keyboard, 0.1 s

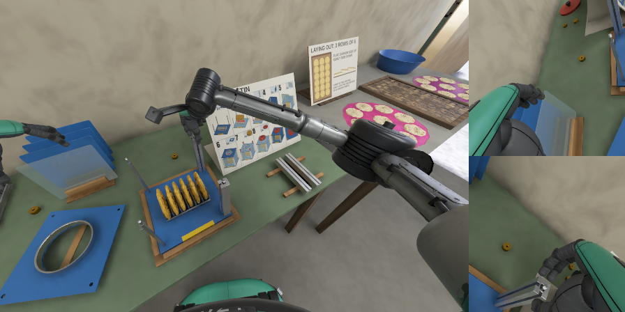R -120 348 401, 3 100 6, -55 -3 84, 32, tips 15 23 125, 24 70 126, 7 70 125, -10 40 64, -22 39 58. L -489 321 275, 0 100 0, -40 0 -92, 96, tips 15 18 120, 21 -111 121, 4 -112 122, -12 -113 118, -28 -110 98. Base. Head -7 42. Camera 544, 1 74 67, 100 -1 0

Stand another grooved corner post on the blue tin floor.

R> d8 r14 s2 q2 x1
